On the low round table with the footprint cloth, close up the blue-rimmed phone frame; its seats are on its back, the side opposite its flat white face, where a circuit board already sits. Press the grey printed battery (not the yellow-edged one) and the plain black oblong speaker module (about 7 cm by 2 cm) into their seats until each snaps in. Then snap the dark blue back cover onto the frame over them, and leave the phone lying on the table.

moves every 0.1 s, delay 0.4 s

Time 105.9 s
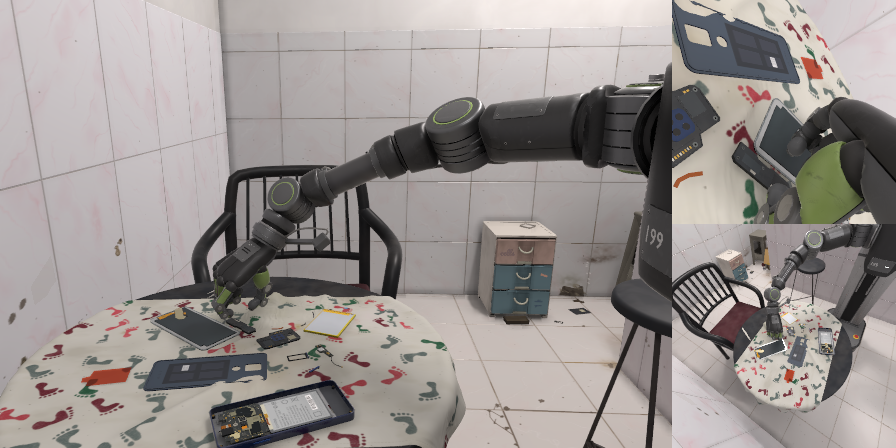C515 R457589441490599512425500434019t518526598i520573598m506550570r488546564l474544558e547513438

Rt500501500i500499500m500500501r500501500l499500500
R501501499t500503499i500497499m501500500r500500499l500500499
Rt500500501i500502501m500500501r500500501l500500501
R501501499
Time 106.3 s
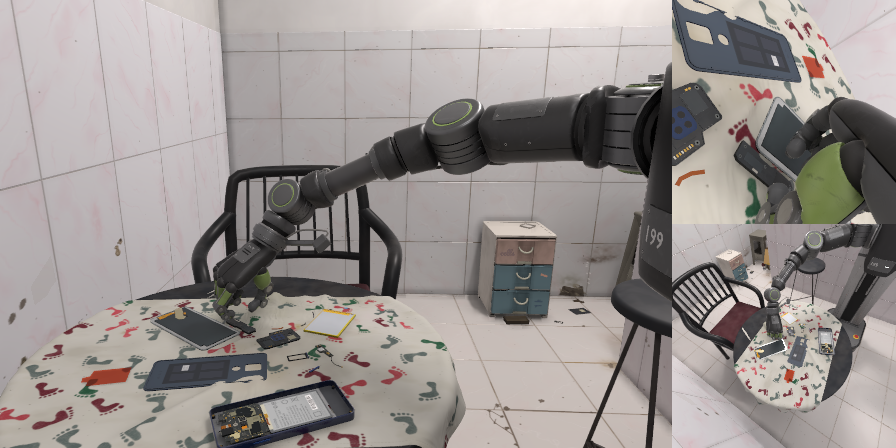C515 R457589441490599511425500434016t519528597i520571597m506550570r488546564l474544558e547514438

hold
hold
hold
R501502501
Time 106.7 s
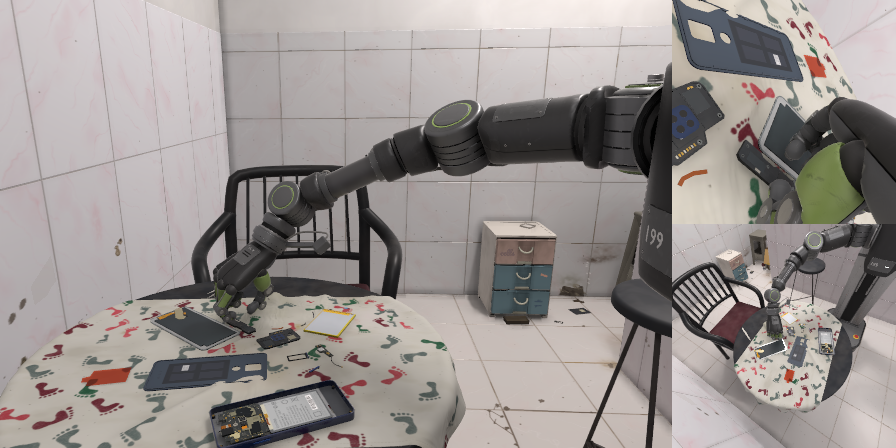C515 R457590441490599512425500434014t519530597i521570597m506550571r488546564l474544558e547514437

R501505502
R500506502
R500505500
R500504499
R501503500
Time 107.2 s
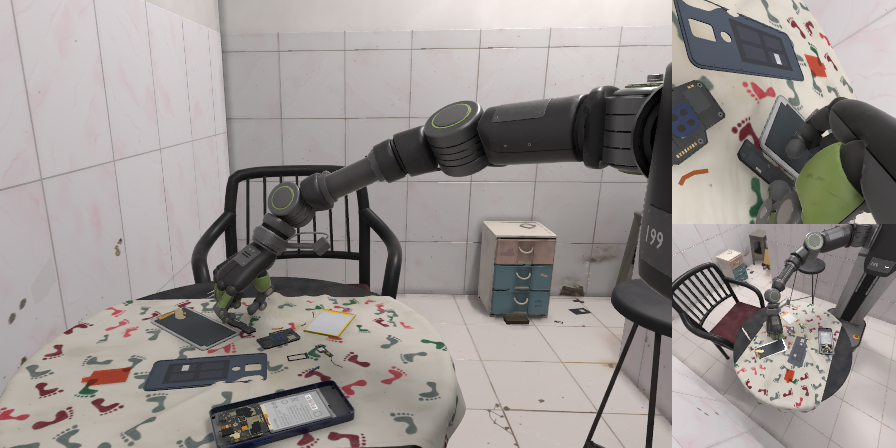C515 R457591442490599512425500434015t519529598i521571598m506550571r488546564l474544558e547515437

R501501500
hold
hold
hold
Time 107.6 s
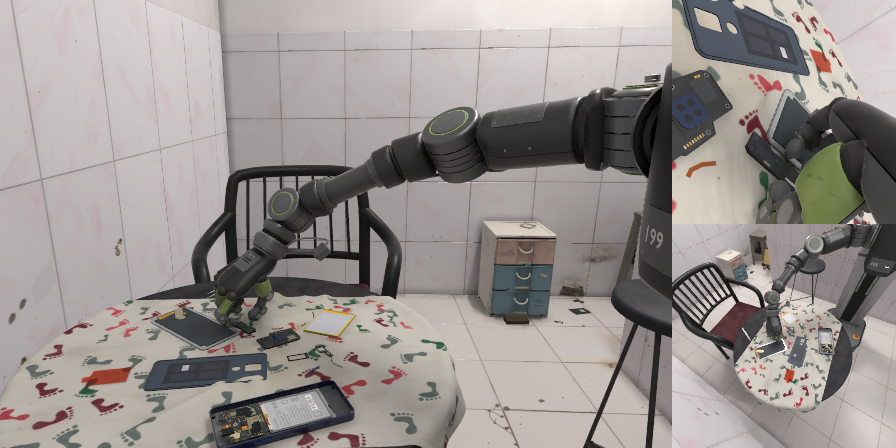C515 R457593442490599511425500434015t519529598i521571598m506550571r488546564l474544558e546517436

R500499499t500505500i500495500
R500500499
R500500498
Rt500503500i500500499
Ri500501500
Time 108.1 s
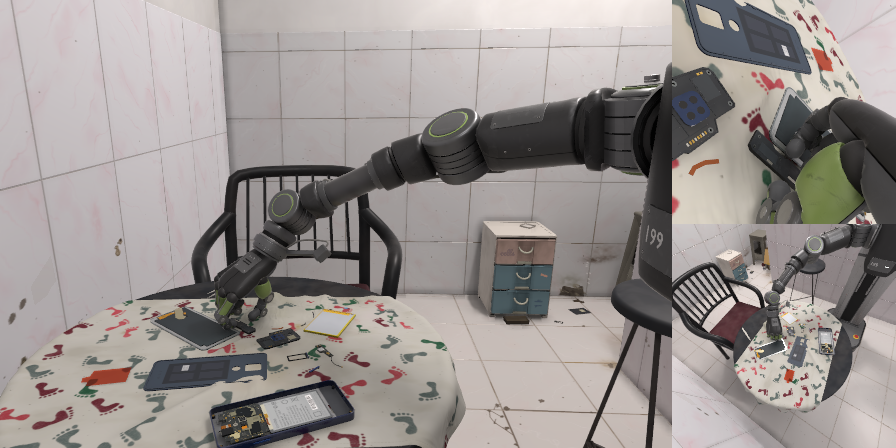C515 R457594442489599512425500434014t519530598i521570598m506550571r488546564l474544558e546517436

Ri500501500
Rt500502499
Rt500503500
hold
